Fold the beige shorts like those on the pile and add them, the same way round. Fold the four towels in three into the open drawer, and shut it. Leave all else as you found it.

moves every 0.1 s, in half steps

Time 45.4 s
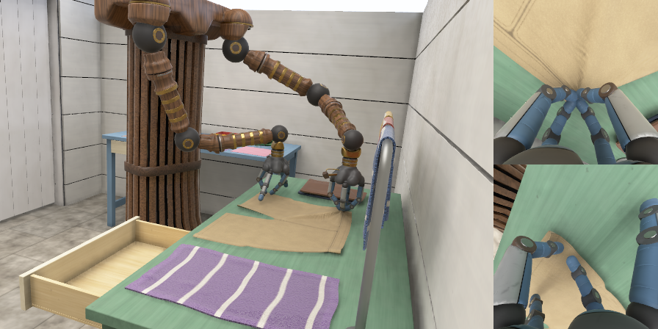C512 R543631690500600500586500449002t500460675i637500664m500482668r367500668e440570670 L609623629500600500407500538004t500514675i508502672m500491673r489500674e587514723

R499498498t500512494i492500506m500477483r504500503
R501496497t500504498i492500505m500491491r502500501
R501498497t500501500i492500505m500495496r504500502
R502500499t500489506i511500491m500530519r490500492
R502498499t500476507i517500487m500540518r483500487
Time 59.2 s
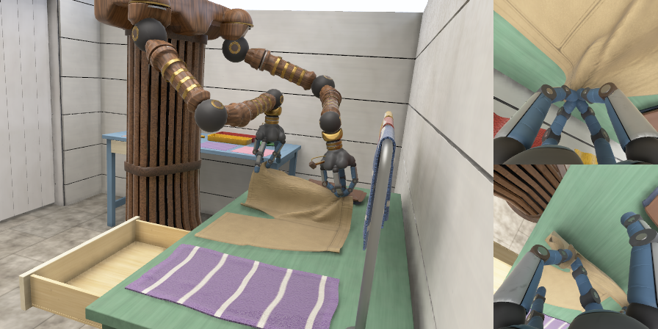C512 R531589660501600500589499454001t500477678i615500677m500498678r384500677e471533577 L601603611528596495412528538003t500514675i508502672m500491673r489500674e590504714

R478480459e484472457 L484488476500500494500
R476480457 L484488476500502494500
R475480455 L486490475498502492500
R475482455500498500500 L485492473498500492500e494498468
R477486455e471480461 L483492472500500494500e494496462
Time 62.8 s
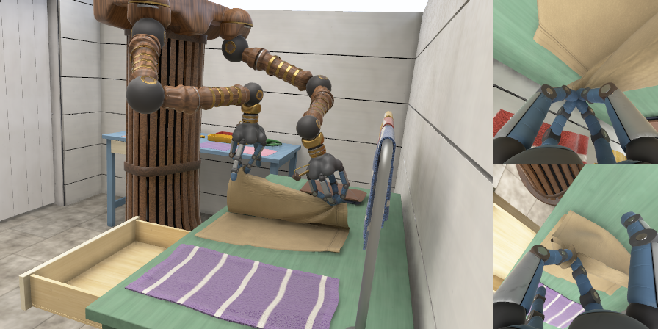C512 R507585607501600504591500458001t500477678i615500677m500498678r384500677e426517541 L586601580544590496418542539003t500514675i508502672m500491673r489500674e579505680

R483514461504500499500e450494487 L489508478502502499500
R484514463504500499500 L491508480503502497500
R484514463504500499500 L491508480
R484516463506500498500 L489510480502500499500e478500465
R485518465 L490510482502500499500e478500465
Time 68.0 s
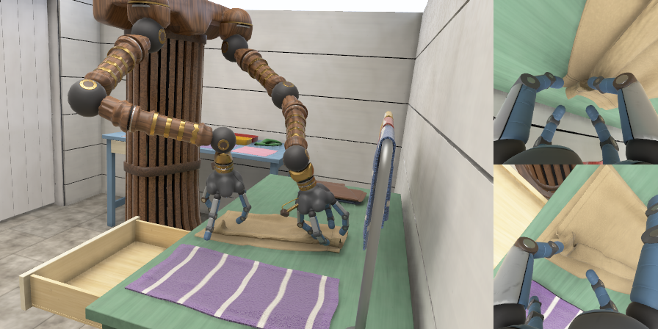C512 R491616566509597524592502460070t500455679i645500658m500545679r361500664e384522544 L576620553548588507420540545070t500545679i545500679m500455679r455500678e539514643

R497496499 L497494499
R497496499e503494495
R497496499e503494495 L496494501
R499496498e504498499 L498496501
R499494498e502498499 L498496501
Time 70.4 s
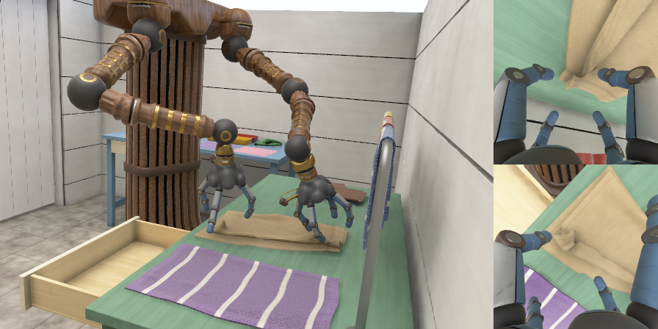C512 R491610565507597521595500468131t500424679i645500658m500575679r360500663e384517541 L575613554545589504423536553119t500569679i569500679m500431679r431500679e550510648

R501480508496492501500t500486500m500515500 L500476521502510506500
R501480508496492501500 L501476523502510506500
R501478510496490501500 L505476528502510506500
R501478510496490499500 L503478530502510506500
R501478510496490499500e513480489 L503476535502510506500
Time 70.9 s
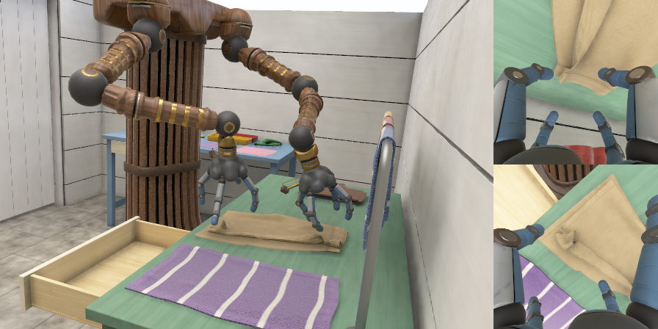C512 R491605567505598518597499476160t500410679i645500658m500590679r360500663e386514539 L576608560541591501427532561119t500570679i569500679m500431679r431500679e561507657

R501478510496490501500 L503476537502512506500
R502478512496490501500 L505476541502512506500
R502478512496490499500 L506476544502512508500e538486538
R502478514494490500500 L505476547502510508500e537484543
R502480514494490502500 L506476551502512508500e536486545
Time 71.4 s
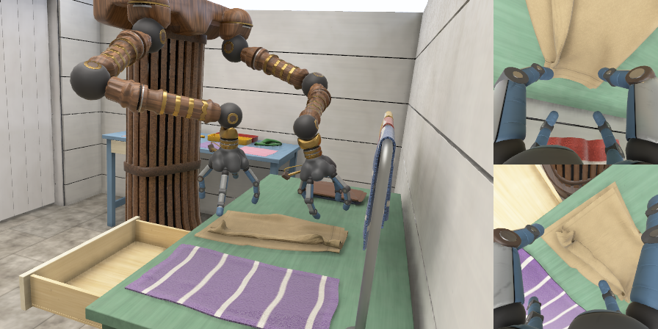C512 R491599569504599514599498486160t500410679i645500658m500590679r360500663e389509536 L577601571536593498433527569119t500570679i569500679m500431679r430500679e573503669

R500480515496490501500 L506476553502512506500e535488550
R502480514496490499500 L508478556502512506500e535486550
R503480516494490500500 L507480561502510508500
R504480518494490502500 L510478562502510508500
R502482518496490501500 L510478562502512508500
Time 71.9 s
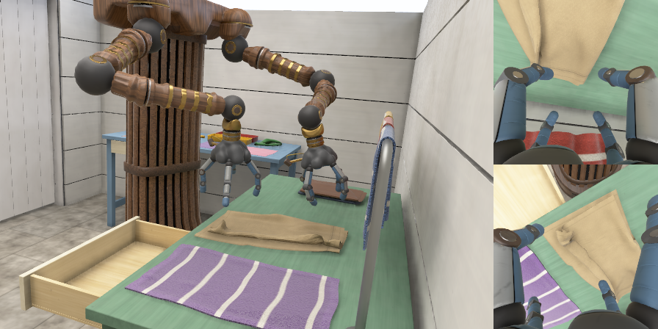C512 R492594572502600509600499495160t500410679i645500658m500590679r360500663e393505534 L579596586530595496440522577119t500570679i569500679m500431679r430500679e584499686

R502482518496490501500 L508480565504512505500
R502484518496490499500 L507480567504510505500e525484559
R504484518496490499500 L508482569502510506500e524482562
R502484518496490501500 L510482570502510506500e521486567
R502486518496492501500 L509484568502510506500e518486563
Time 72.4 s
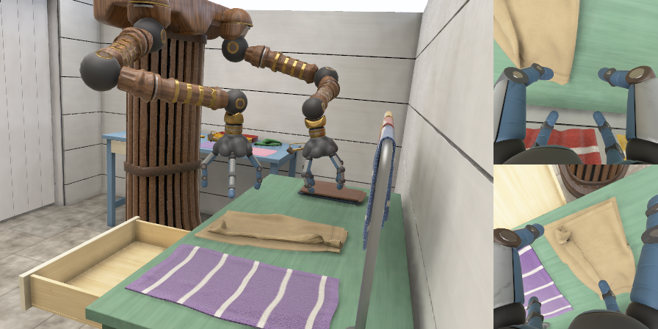C512 R493590577501600506600499505160t500410679i645500658m500590679r360500663e397502533 L581591603525597494448518583119t500570679i569500679m500431679r430500679e591495705

R504488518496492501500 L509484568502510506500
R504488518496492499500 L509484566504510505500
R503488516496492499500 L508486565504508505500
R501488516496492501500 L508488563502508506500
R500490515496494501500 L506488559502508506500e507484554
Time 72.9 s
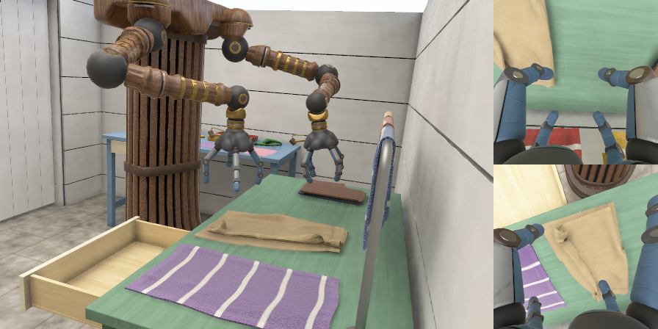C512 R494587581500600502599499513160t500410679i645500658m500590679r360500663e402500532 L583587621520598494455515588119t500570679i569500679m500431679r430500679e595491723

R500490515498494501500 L505490555501506504500e505482547
R502492514498494501500 L506490551503506503500
R502494512498496501500 L504490545503506503500
L500494527
hold
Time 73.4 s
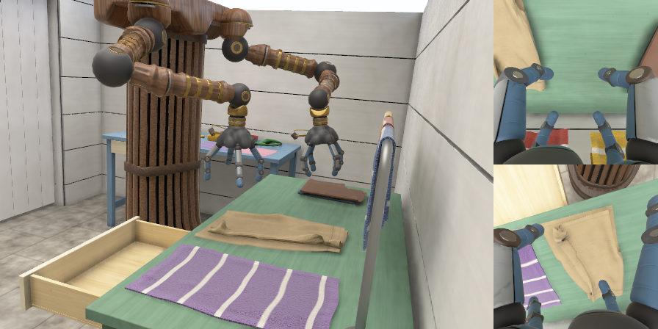C512 R494585583500600500599500517160t500410679i646500658m500590679r360500663e405499532 L585585633516598494460512591119t500570679i569500679m500431679r430500679e595487735

R498498501
hold
hold
hold
R496498501 L498500501
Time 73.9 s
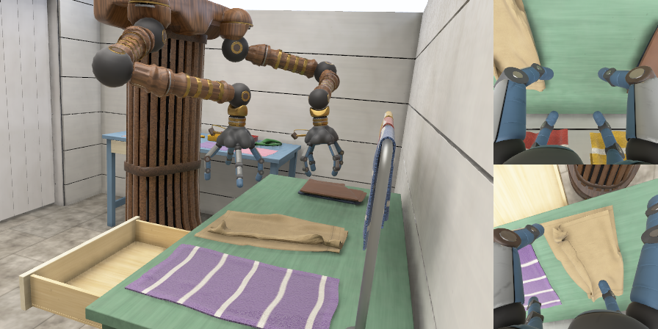C512 R494585583500600500599500517160t500410679i645500658m500590679r360500663e405499532 L585585633516598494459512591119t500570679i569500679m500431679r430500679e595487735

L499500498
hold
R498500501 L498498501
hold
hold
R511500501t500508500m500495500
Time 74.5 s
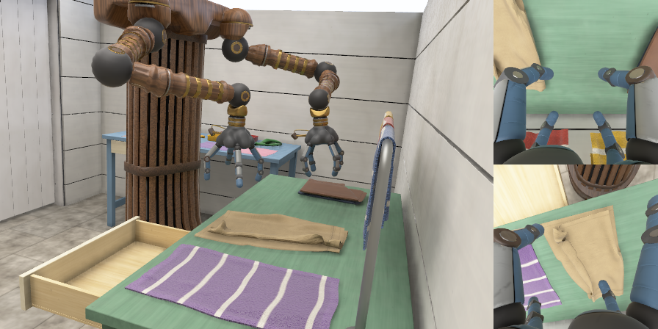C512 R494585583500600500599500516160t500410679i646500658m500590679r360500663e405499532 L585585632516598494459512591119t500570679i569500679m500431679r430500679e595488735

R522500497t500514500m500489500
R530500497m500488500
R532502496499502498500m500488500
R534504495m500488500
R534502495500502500500t500502500m500488500e537500503
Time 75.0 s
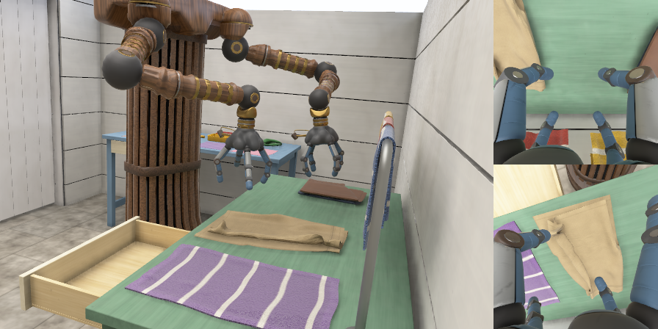C512 R503586582500600501599500515129t500424679i646500658m500573679r360500663e412500533 L585585632516598494459512591119t500570679i569500679m500431679r430500679e595488734

R536502495500502500500t500504500m500488500e539498502
R540504493499504498500t500507500m500488500
R540504493t500510500m500488500
R540504493499502498500t500511500m500488500
R540506493t500512500m500488500
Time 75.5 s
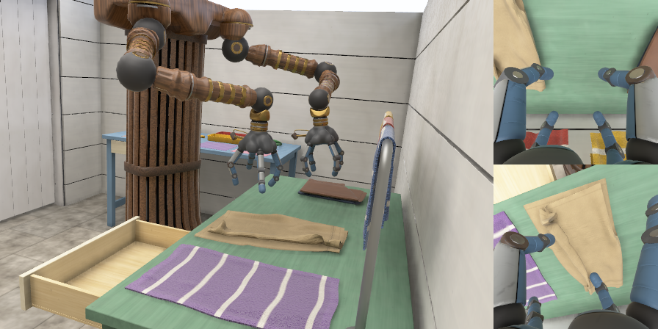C512 R513588580500600501599500513103t500434679i646500658m500557679r360500663e421501534 L585585632516598494459512591119t500570679i569500679m500431679r430500679e595488735

R542508495498504501500t500512500m500487500
R542508495t500513500m500487500
R542508495499504498500t500513500m500487500
R542508493t500513500m500487500e537502509
R541510491499502498500t500513500m500487500e539500511
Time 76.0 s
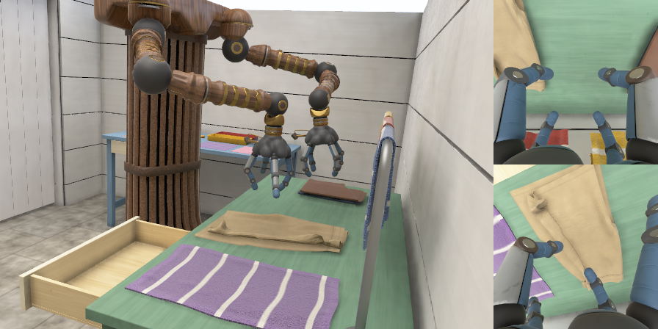C512 R527591577500600500600500510062t500456679i646500658m500537679r360500663e431502536 L585585632516598494459512591119t500570679i569500679m500431679r430500679e595488735

R542510493499504498500t500513499m500487499
R540512493t500513499m500487499
R538514494500504500500t500513500m500487500
R538514494t500512500m500489500
R537514492499504498500t500512500m500495500
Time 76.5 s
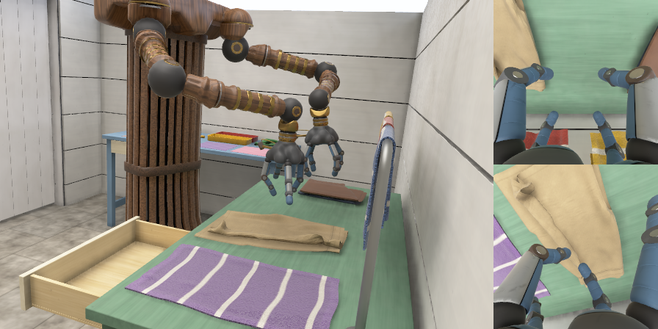C512 R538595575499600501600501507025t500475679i646500658m500520679r360500663e441504540 L585585632516598494459512591119t500570679i569500679m500431679r430500679e595488735

R537514492t500503498m500494497r494500495
R536516495499504498500t500509495i495500504m500484492r497500497e537506517
R534518495t500503500i501500500m500499500r495500495e537504517
R532518494497504499500t500506498i499500501m500494497r498500498
R529518493t500510495i495500504m500488492r505500504
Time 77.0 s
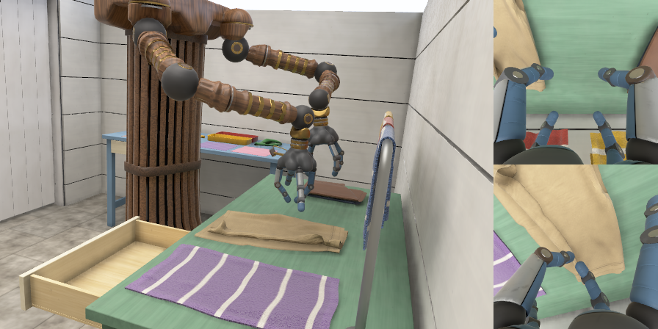C512 R549600573499600500600501503008t500484676i645500658m500511676r356500659e450506544 L585585633516598494459512591119t500570679i569500679m500431679r430500679e595488735

R529518493499504498500t500499502i501500499m500505503r498500498
R527520493t500498501i501500499m500502501r499500499
R526522496499502498500t500497502i493500505m500503503r508500506
R523522495499504498500t500498502i502500498m500506503r498500498
R522520495m500506503
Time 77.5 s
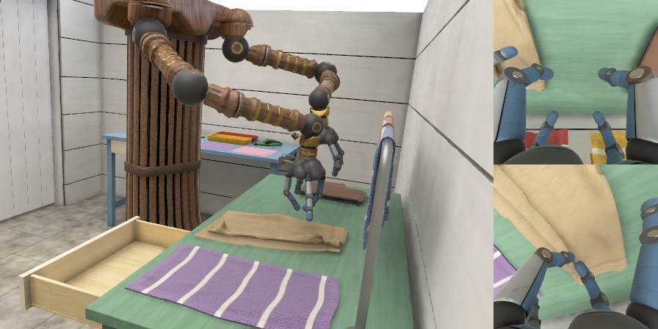C512 R556606571500600500600500500009t500484678i641500661m500512677r359500662e457509549 L585585633516598494459512591119t500570679i569500679m500431679r430500679e595488735

R520520496499504498500
R518522496
R515524495500504500500e528506521
R515524495
R515522495499504498500r499500500
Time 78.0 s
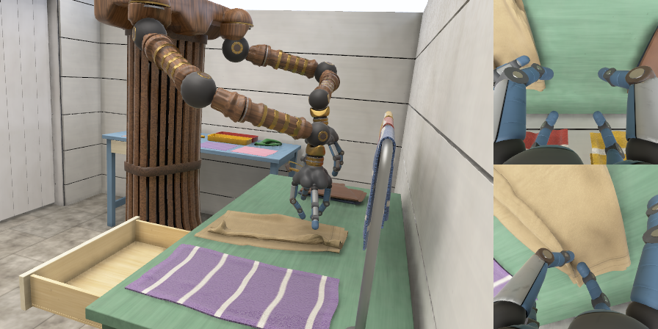C512 R562613570500600501600501497014t500483679i645500658m500517679r355500658e463511554 L585585633516598494459512591119t500570679i569500679m500431679r430500679e595487735

R511522496
R510522497497502499500
R507522496499502498500
R508522498500504500500
R506520498
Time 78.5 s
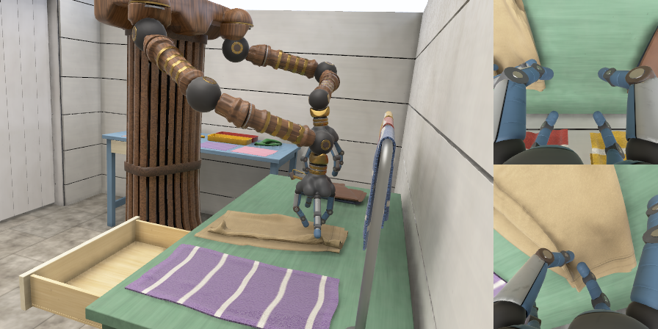C512 R565619569499600500600501494014t500483679i645500658m500517679r354500657e466515558 L585585633516598494459512591119t500570679i569500679m500431679r430500679e595488735

R506520498499502498500
R505520496499502498500
R504518499
R502516499500502500500
R499516498
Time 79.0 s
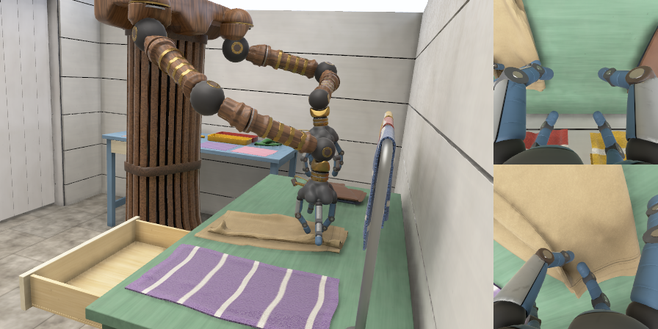C512 R567625569499600500600501492014t500483679i645500658m500517679r354500657e469517562 L585585633516598494459512591119t500570679i569500679m500431679r430500679e595488735

R499516498499502498500
R499514498
hold
R498500501
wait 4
R496498499
hold
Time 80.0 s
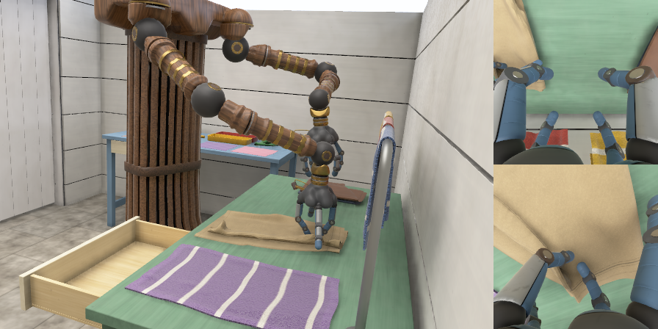C512 R567628568500600500600500491014t500483679i645500658m500517679r354500657e469519563 L585585633516598494459512591119t500570679i569500679m500431679r430500679e595488735

R496498499
hold
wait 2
R493498490e507494502
R489498478
R487496473500502500500
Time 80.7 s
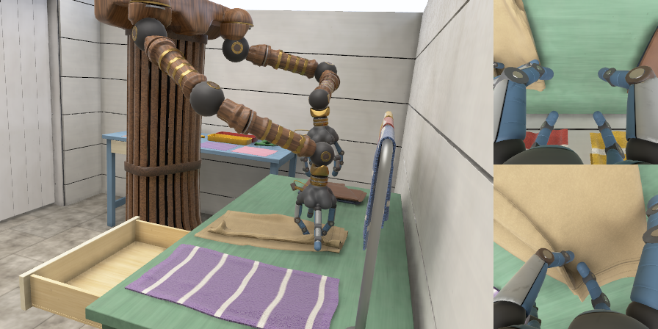C512 R566628565500600500600500491014t500483679i645500658m500517679r354500657e469518562 L585585633516598494459512591119t500570679i569500679m500431679r430500679e595487735

R486498475
R488498475
R488498476
R486498477
R484498478
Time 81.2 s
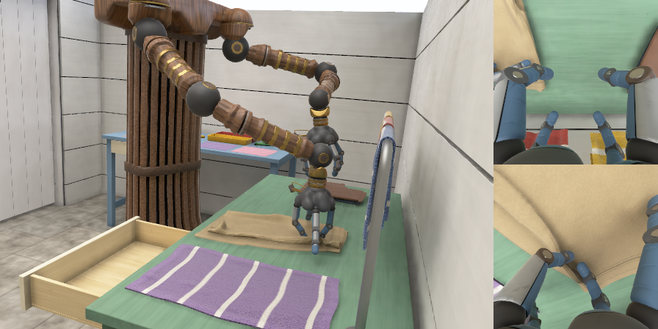C512 R563628559500600500600500490014t500483679i645500658m500517679r354500657e466518560 L585585633516598494459512591119t500570679i569500679m500431679r430500679e595487735

R485498480
R481498481
R477498482
R474498483e488498489
R475498487
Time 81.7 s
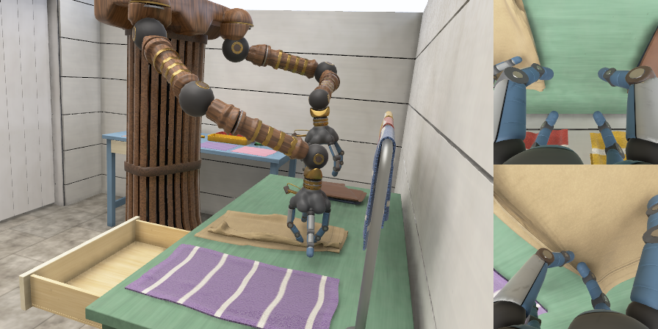C512 R558628553500600500600500490014t500483679i645500658m500517679r354500657e461518557 L585585633516599494459512591119t500570679i569500679m500431679r430500679e595488735

R476498491
R473500496
R473498496
R475498500
R473498500
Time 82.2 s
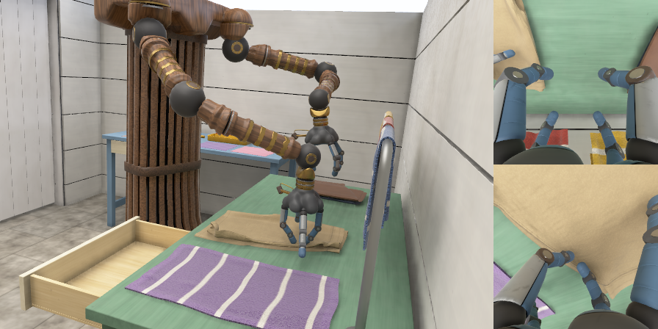C512 R552628553500600500600500491014t500483679i645500658m500517679r354500657e455519553 L585585633516598494459512591119t500570679i569500679m500431679r430500679e595488735

R472500503
R470498503
R470498503
R470498503e484498490
R470500505
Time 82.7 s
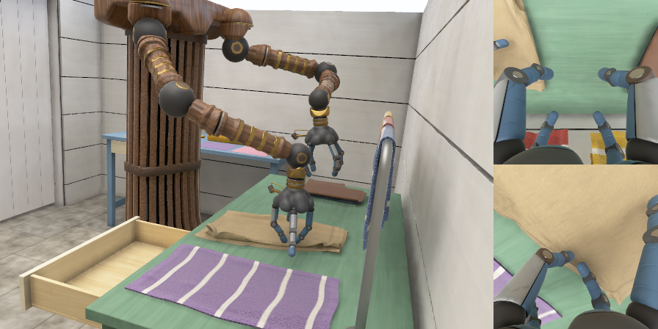C512 R544628553500600500600500490014t500483679i645500658m500517679r354500657e447519549 L585585633516598494459512591119t500570679i569500679m500431679r430500679e595488735

R472500505
R472500503
R472498503
R470498503
R472498503
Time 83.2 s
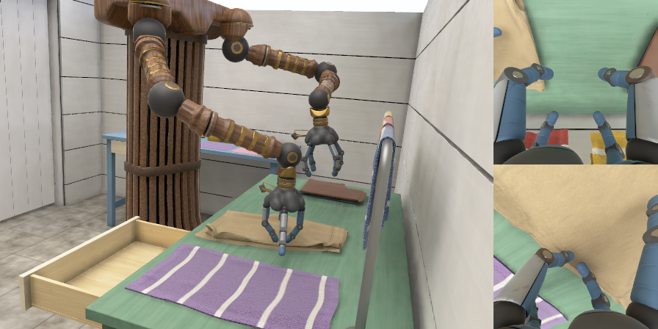C512 R537628554500600500600500490014t500483679i645500658m500517679r354500657e440520547 L585585632516598494459512591119t500570679i569500679m500431679r430500679e595488735

R472498503
R472498503
R472498505
R472500505
R472500503e486498494
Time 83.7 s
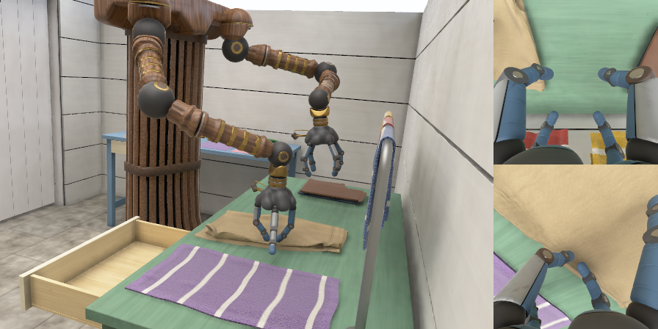C512 R530628555500600500600500490014t500483679i645500658m500517679r354500657e433520545 L585585632516598494459512591119t500570679i569500679m500431679r430500679e595488735

R472498503e486496494
R473498502e484498495
R472498505
R472498505
R474498504
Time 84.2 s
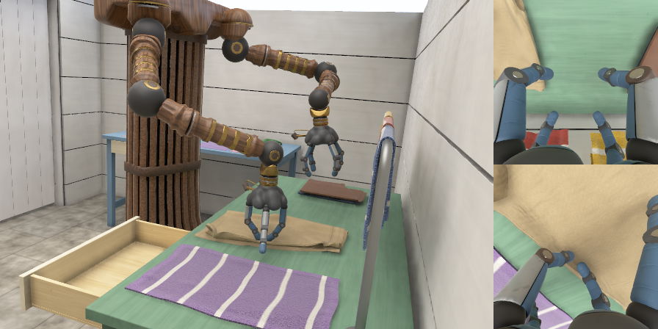C512 R523628556500600500600500490014t500483679i645500658m500517679r354500657e426520543 L585585632516598494459512591119t500570679i569500679m500431679r430500679e595488735

R473500502
R474498504
R482498502
hold
hold
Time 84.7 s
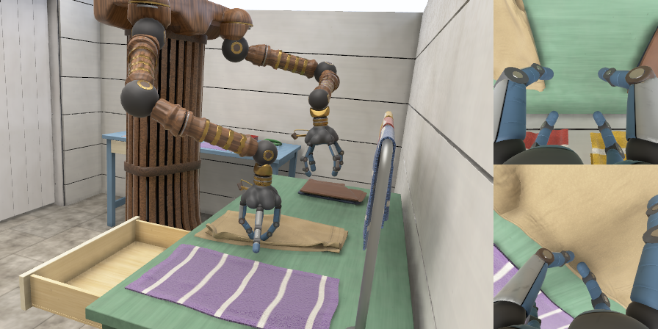C512 R519628556500600500600500490014t500483679i645500658m500517679r354500657e422520542 L585585632516598494459512591119t500570679i569500679m500431679r430500679e595488735

hold
hold
hold
R501500502
hold
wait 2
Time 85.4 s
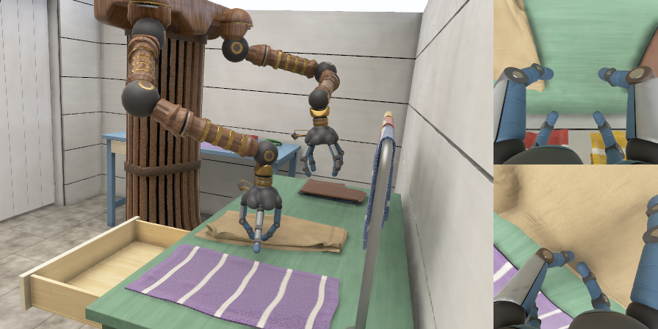C512 R519628556500600500600500490014t500483679i645500658m500517679r354500657e422520542 L585585632516598494459512591119t500570679i569500679m500431679r430500679e595488735

R497484499500496500500t500494500m500506500
R494470496500494500500t500489500m500512500
R494466494500494500500t500488500m500512500
R494470494500496500500
R494472489500496500500e501478489
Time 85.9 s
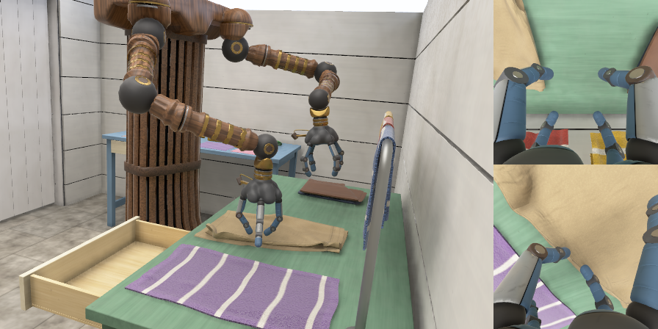C512 R518622555500600500600500495037t500471679i645500658m500528678r354500657e420517540 L585585632516598494459512591119t500570679i569500679m500431679r430500679e595488735

R493474485500494500500
R493476483500494500500
R493480485500494500500
R495488491
hold
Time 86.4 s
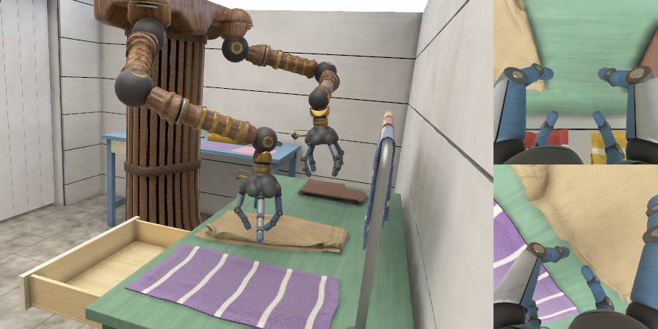C512 R517617551500600500600500500040t500470679i645500658m500529679r354500657e419512538 L585585632516598494459512591119t500570679i569500679m500431679r430500679e595488735

R498498501
hold
Rm500501500
Rt500489504i496500504m500512504r505500504
Rt500466507i484500512m500538508r516500512
Rt500439504i472500518m500563504r528500518
Rt500438499i469500518m500566498r531500517
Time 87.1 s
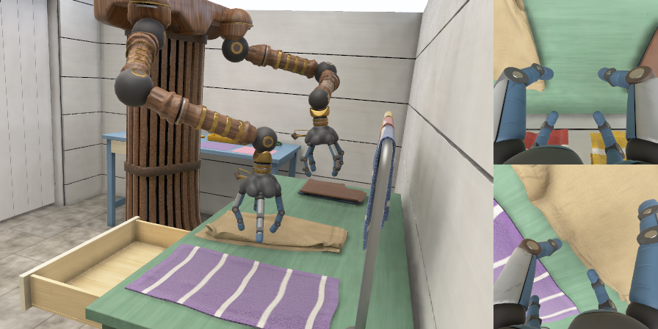C512 R517617551500600500600500499103t500438686i632500668m500561686r367500668e419512538 L585585632516598494459512591119t500570679i569500679m500431679r430500679e595488735

Rt500455494i478500511m500549493
Rt500475493i488500505
Rt500488496m500510496
hold
hold
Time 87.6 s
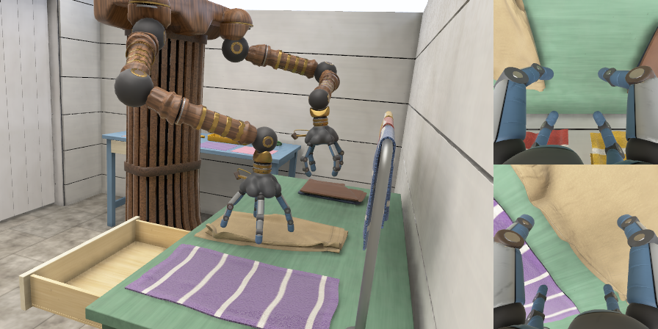C512 R517617551500600500600500499195t500389679i610500679m500609679r390500679e419512538 L585585632516598494459512591119t500570679i569500679m500431679r430500679e595488735

R498498501500498500500t500511500i495500500m500496500r505500500 L487500494498500501500t500502500i503500500m500497500r497500500
R498500501500496500500t500514500i490500500m500490500r511500500 L477504486
R497500499498496501500i488500500m500488500r512500500 L469506483499500503500t500502500
R497500499498496501500t500507500i489500500m500489500r512500500 L466506479e499510471
R499498498498494501500t500505500i489500500m500489500r512500500 L465506478499500503500e498510469
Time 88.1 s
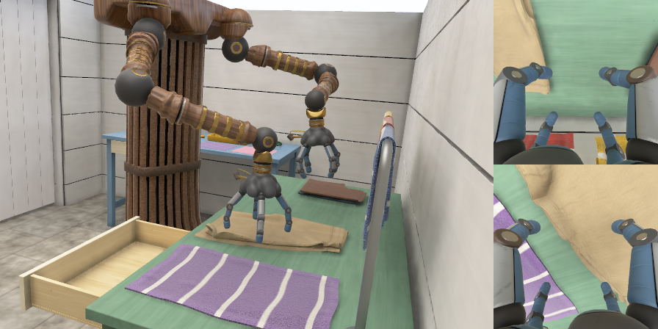C512 R517617550500600499600500502175t500403679i597500679m500597679r403500679e419512537 L579587629515599493459512590124t500572679i572500679m500428679r428500679e595490731

R500500500497494503500t500505500i489500500m500489500r512500500 L464508478499502503500e497514470
R498500501497494503500t500505500i489500500m500489500r512500500 L461510477499502504500e497516470
R498500501498492501500t500506500i488500500m500489500r512500500 L460510475497500505500
R497500499498492501500t500507500i488500500m500489500r512500500 L458512474
R497498499496492501500t500508500i488500500m500489500r511500500 L458512474497500503500
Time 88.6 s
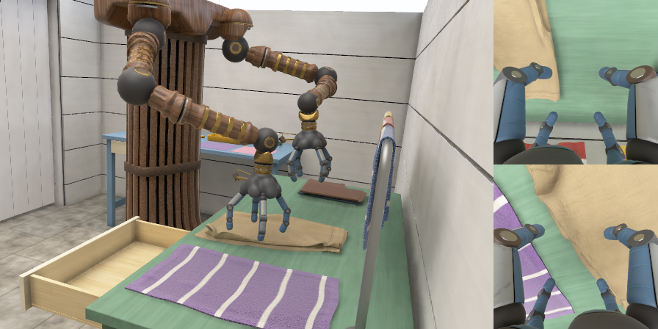C512 R517617550498600497600502509149t500412679i580500679m500581679r421500679e421511537 L569590621512599492459512590124t500572679i572500679m500428679r428500679e594494723

R499498498496492501500t500509500i495500500m500496500r505500500 L457514472497502505500
R499500498496492501500t500509500i495500500m500496500r504500500 L460516473497502505500e491520465
R500500500497492503500t500509500m500496500 L460518473e490518463
R498500501497492503500t500499500i495500500r505500500 L460518473497500503500e489522466
R497500499498492501500t500507499i482500498m500482498r517500498 L460520473497500505500
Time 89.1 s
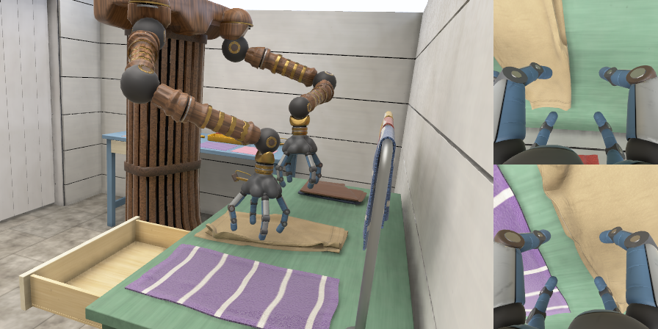C512 R517617549497600494599504516130t500424679i573500679m500574679r427500679e423509537 L558594614508599490459512591124t500572679i572500679m500428679r428500679e591500714

R499500498498492501500t500502500i500500499m500499500r500500499 L464522474497500505500
R500500500496492501500t500504500i504500500m500502500r496500500 L464522474497502505500
R498500501496492501500t500502500i509500501r491500501 L464522474496502506500
R498500501497492503500t500501500 L467524475e485524473
R499500498497492503500 L470526478497500505500e485522473
